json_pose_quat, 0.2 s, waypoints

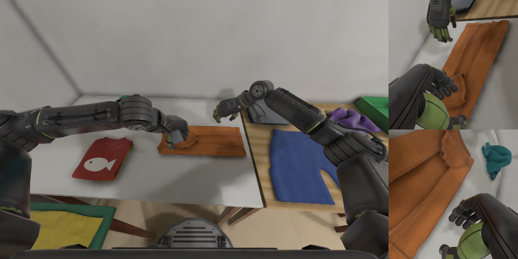R 575 -150 834, 36 -8 -93, -5 99 -10, 42, tips 15 18 124, 21 75 125, 4 76 125, -12 76 122, -28 77 109. L 395 59 895, -4 2 -100, -79 61 4, 42, tips 15 -18 124, 21 -75 125, 4 -75 125, -12 -75 122, -28 -78 109. Base. Camera 101 0 1297, 66 0 -75, 0 -100 0
{"right": {"position": [0.575, -0.150, 0.834], "rotation": [0.183, -0.032, 0.982, -0.046], "gripper": 0.042, "thumb": [0.015, 0.018, 0.124], "index": [0.021, 0.075, 0.125], "middle": [0.004, 0.076, 0.125], "ring": [-0.012, 0.076, 0.122], "little": [-0.028, 0.077, 0.109]}, "left": {"position": [0.395, 0.059, 0.895], "rotation": [0.011, 0.444, -0.896, -0.019], "gripper": 0.042, "thumb": [0.015, -0.018, 0.124], "index": [0.021, -0.075, 0.125], "middle": [0.004, -0.075, 0.125], "ring": [-0.012, -0.075, 0.122], "little": [-0.028, -0.078, 0.109]}, "base": [0.000, 0.000, 0.000]}

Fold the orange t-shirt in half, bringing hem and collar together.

{"right": {"position": [0.561, -0.170, 0.844], "rotation": [0.105, -0.035, 0.993, -0.039], "ring": [-0.012, 0.076, 0.121]}, "left": {"position": [0.395, 0.059, 0.894], "thumb": [0.015, -0.018, 0.125], "index": [0.021, -0.076, 0.126], "ring": [-0.013, -0.076, 0.121], "little": [-0.027, -0.077, 0.109]}}
